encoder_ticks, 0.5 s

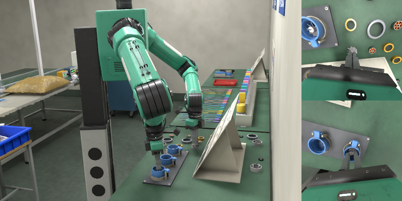R joints 35 65 -112 134 12 -66 88, 176 -271 62, 6 1 -100, 10 -99 -1, 14. L joints 50 22 -101 105 -133 77 57, 362 16 48, -1 -1 -100, 58 82 -1, 2. Torso joints 834. Base. Camera 195 -1530 684, -3 96 -26, 100 2 -5
2445,2785,777,3577,2187,1296,3054,14,2617,2293,901,3242,530,2928,2691,2,834,0,0,2048

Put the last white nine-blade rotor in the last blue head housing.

2541,2853,848,3528,2415,1360,2973,56,2612,2202,907,3316,527,3041,2795,0,834,0,0,2048
